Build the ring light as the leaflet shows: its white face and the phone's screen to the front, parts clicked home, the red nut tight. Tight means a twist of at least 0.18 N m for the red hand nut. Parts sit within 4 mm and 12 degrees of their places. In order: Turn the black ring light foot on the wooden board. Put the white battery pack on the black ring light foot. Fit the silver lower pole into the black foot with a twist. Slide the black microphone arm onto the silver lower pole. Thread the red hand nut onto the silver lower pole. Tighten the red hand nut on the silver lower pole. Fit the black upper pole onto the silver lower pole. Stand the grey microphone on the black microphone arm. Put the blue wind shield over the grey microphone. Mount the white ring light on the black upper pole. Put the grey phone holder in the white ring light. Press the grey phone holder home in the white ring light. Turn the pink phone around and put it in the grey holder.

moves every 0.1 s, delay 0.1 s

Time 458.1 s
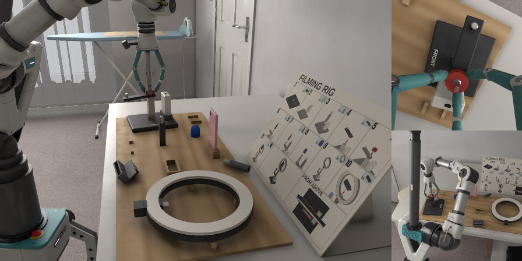C523 R457581546501600500489500599031t500478699i519511699m482511699e433490461

R499499501500475500500t500499500i501501500m499501500
R499499501500456500500t500498500i502501500m498501500
R499499501500440500500t500495500i505502500m496503500
R499499501500432500500t500495500m495502500
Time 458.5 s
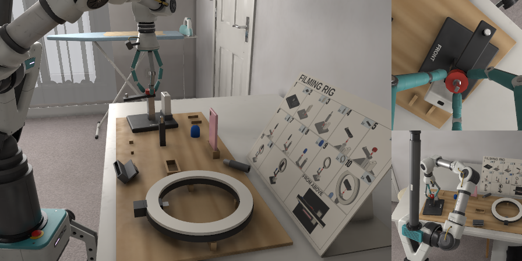C523 R457581546500600501458499591037t500475699i522513699m479513699e435493460

R499499501500428499500
R499499500500426499500e513522495
R499500501500425499500
R499499501500425500500
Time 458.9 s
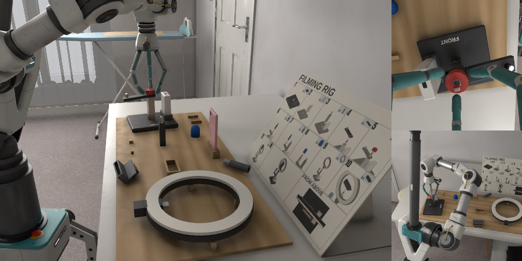C523 R457581546500600501405500532046t500471699i525514699m475514699e440500458

R499500501499425500500
R500500501500426500500
R499499501500426499500
R499499501500425499500e508518500
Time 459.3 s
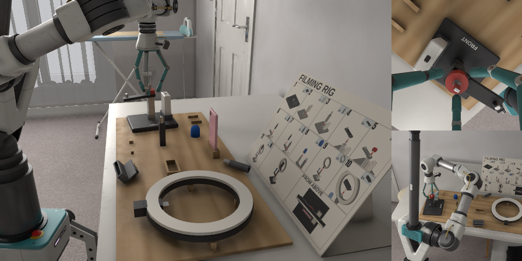C523 R457581546499600501414500449046t500471699i525514699m475514699e443507457

R499499501500425500500
R499499501500425500500
R499499501500425500500
R498499501500425499500e505514502
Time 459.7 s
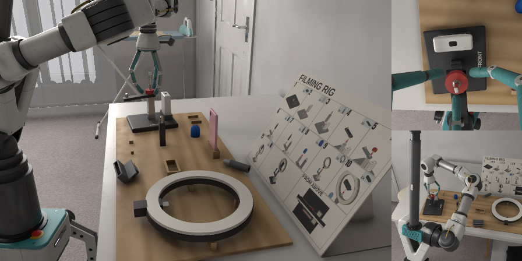C523 R457581546499600500482500402046t500471699i525514699m475514699e446513457

R499499501500426500500
R499499501500426500500
R499499501500426500500
R499500501500425500500
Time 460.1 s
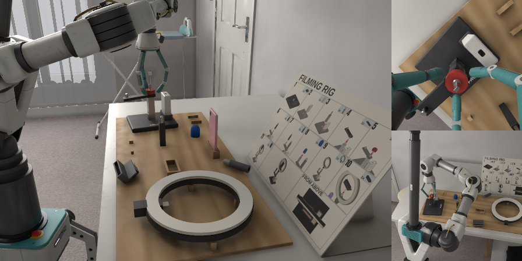C523 R457581546499600500562500422046t500471699i525514699m475514699e447517458

R499499501500425500500
R499499501500425500500e503510501
R499499501500425500500
R499500501500425500500
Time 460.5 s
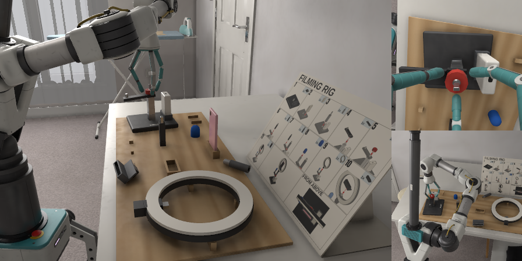C523 R457581546500600499600500496046t500471699i525514699m475514699e449522459

R499499501500425499500
R499499501500429499500
R499499501500449500500
hold
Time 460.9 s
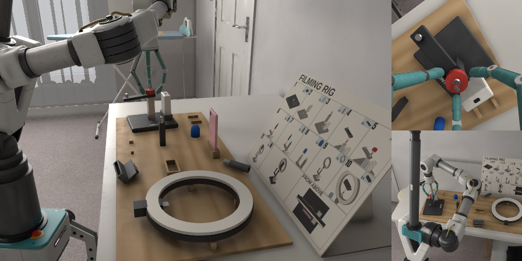C523 R457581546501600500570500571046t500471699i525514699m475514699e449525459

hold
hold
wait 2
Rt500504500i496498500m504498500
hold
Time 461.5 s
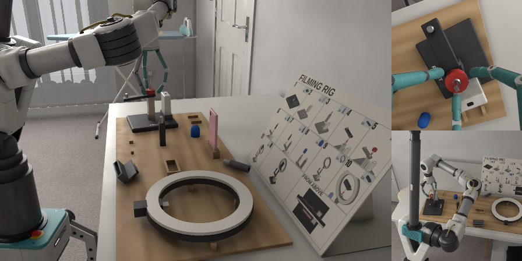C523 R457581546500600500559500581046t500471699i525514699m475514699e450526459

Rt500504500i496498500m504498500
Rt500504500i496498500m504498500
Rt500504500i496498500m504498500
Rt500500501i496498500m504498500
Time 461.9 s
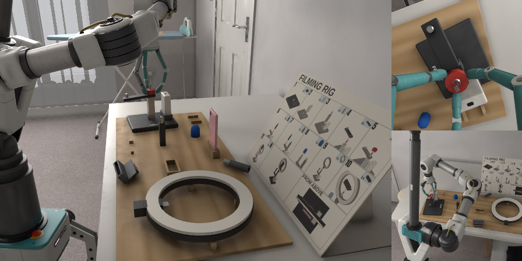C523 R457581546500600500559500581035t500476699i521512699m480512699e450526459

Rt500501500i499499500m501499500
Rt500506498i493496498m507496498
Rt500512496i486492495m513492495
Rt500514495i482490493m517490493
R499499501500512500500
R499499501500535500500t500513496i483490494m516490494
R499499501500556500500t500511497i486492495m513492495e498492499
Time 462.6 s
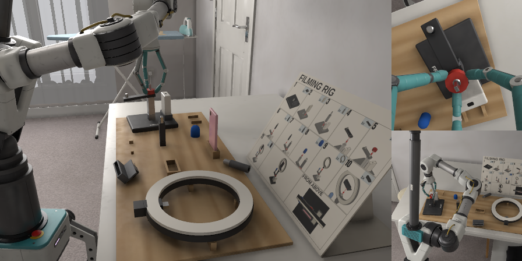C523 R457581546500600500561500579030t500478698i519511699m482510699e450526459

R499499501500569500500t500508498i488493496m511493496
R499499501500573500500
R499499501500574500500t500509498i488494496
R499499501499575500500
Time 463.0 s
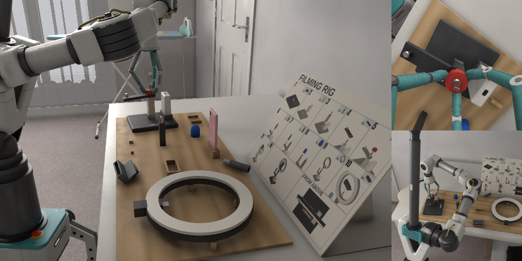C523 R457581546500600500598500522030t500478699i519511699m482511699e449523459

R499499501499575500500
R499499501500575500500e497489498
R499499501500575500500
R499499501500575500500
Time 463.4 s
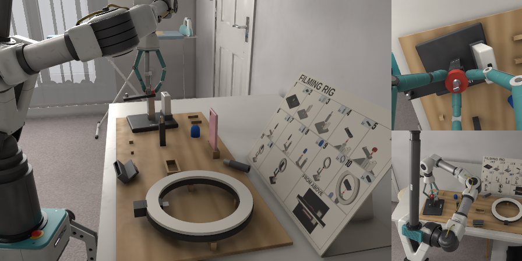C523 R457581546499600499581500441030t500478699i519511699m482511699e448520458

R499499501500575500500
R499499501500575500500e495486497
R499499501500575500500
R499499501499575500500
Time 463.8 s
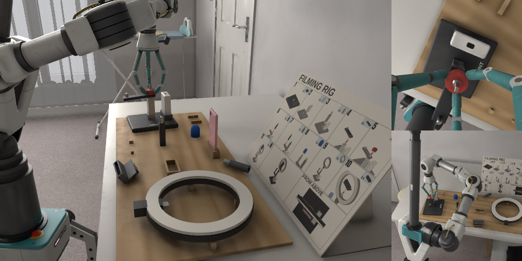C523 R457581546499600500508500400030t500478699i519511699m482511699e447515458

R499499501499575500500
R500499501500575500500
R499499501500575500500e493484499
R500499501500575500500
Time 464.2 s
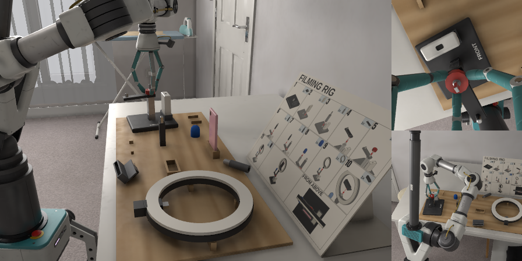C523 R457581546499600500430500428030t500478699i519511699m482511699e444510457

R499499501500574500500
R499499501500574500500
R499499501500575500500e490481502
R499499501500575500500
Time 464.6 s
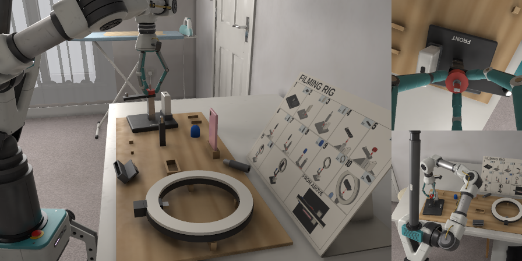C523 R457582546500600501400500505031t500479699i519511699m482511699e442504457

R499499501500575500500
R499499501500575500500
R499499501500575500500e487480508
R499499501500562500500
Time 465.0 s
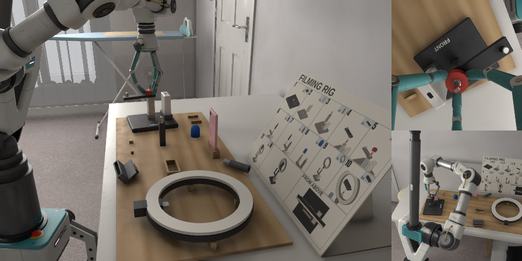C523 R457582546501600501439500579031t500478699i519511699m482511699e437497459

R499499501500539500500
hold
hold
hold
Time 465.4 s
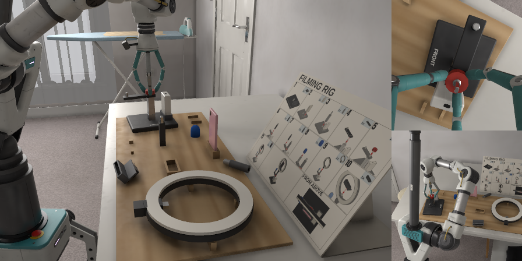C523 R457582546501600500489500599031t500478699i519511699m482511699e434492461

hold
Rt500506498i491494497m508494497
R499499501500498500500t500502499i497498499m503498499
R499499501500497500500t500499500i501500500m499500500
R499499501500492500500t500499500i501501500m499501500
R499499501500475500500t500499500i501501500m499501500
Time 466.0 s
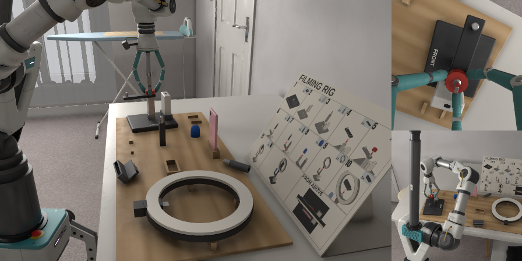C523 R457582546501600500488500599033t500477699i520512699m481511699e434492460

R499499501500456500500t500498500i502501500m498501500
R499499501500440500500t500495500i504502500m496503500e512518495
R499499500500432500500i504502500m496503500
R499499501500428500500m497502500
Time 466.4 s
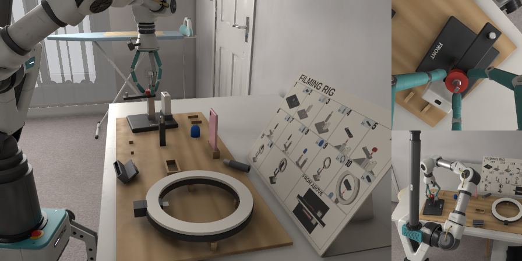C523 R457582546500600501450499587039t500474699i522513699m478513699e437496459

R499499500500426499500
R500500501500425499500m499500500
R499499501500425499500
R499499501500426500500
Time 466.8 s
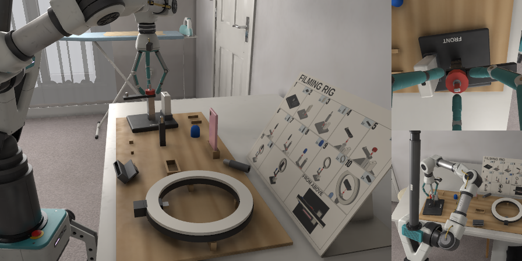C523 R457582546500600501402500521045t500471699i525515699m475515699e441503457

R499499501500426500500e510521500
R499499501500426500500
R499499501500425499500
R499499501500425499500
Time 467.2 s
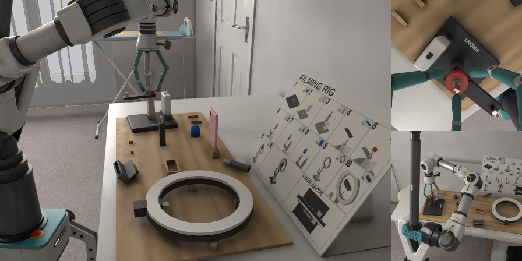C523 R457581546499600501420500441045t500471699i525515699m475515699e444509457

R499500501500425499500e506515502
R499500501500426500500
R499499501500426500500
R499499501500425500500
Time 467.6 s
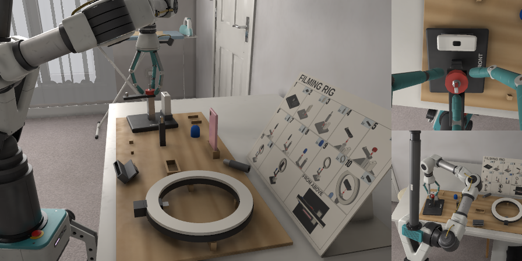C523 R457581546499600500492500400045t500471699i525515699m475515699e446514457

R499499501500429500500
R499499501500449500500
R499499501500472500500
hold
